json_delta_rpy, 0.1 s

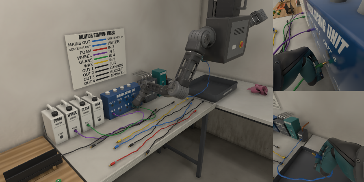R 323 -394 275, -22 41 -89, 97 10 -20, 1, tips 20 36 106, 19 59 107, 6 46 63, -10 44 56. L 484 363 33, 38 -32 -87, -2 -94 34, 1, tips 20 -35 106, 19 -57 108, 6 -45 63, -10 -43 56. Base. Camera -599 1339 789, 68 -62 -39, -68 -73 -3

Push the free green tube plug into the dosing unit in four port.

{"right": {"grip": 0.00}, "left": {"position": {"x": 0.3, "y": 0.4, "z": -1.2}, "grip": 0.00}}
